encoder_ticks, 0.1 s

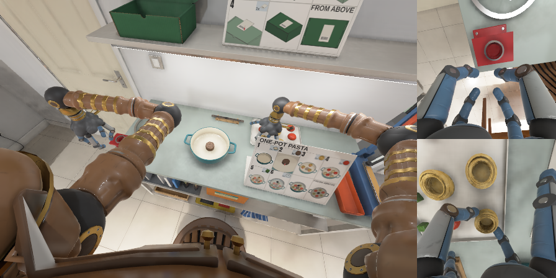R joints 44 80 -109 87 80 -71 -79, 724 -260 38, 0 0 -100, -59 81 0, 53, tips 0 -37 179, 138 0 164, 0 36 179, -138 0 164. L joints -6 67 86 108 -69 -101 21, 476 648 170, 0 0 -100, 50 -87 0, 54, tips 0 37 179, 36 0 179, 0 -36 179, -36 0 179. Torso joints 444. Base. Camera 111 11 818, 58 9 -81, 15 -99 0
2546,2953,808,3040,2955,1243,1150,53,0,-37,179,138,0,164,0,36,179,-138,0,164,1980,2816,3022,3277,1258,902,2285,54,0,37,179,36,0,179,0,-36,179,-36,0,179,444,0,0,2048

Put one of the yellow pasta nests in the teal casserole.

2554,2968,823,3060,2965,1226,1155,38,0,-34,178,138,0,163,0,33,177,-133,0,167,1980,2816,3022,3277,1258,902,2285,54,0,37,178,37,0,178,0,-37,178,-37,0,178,444,0,0,2048
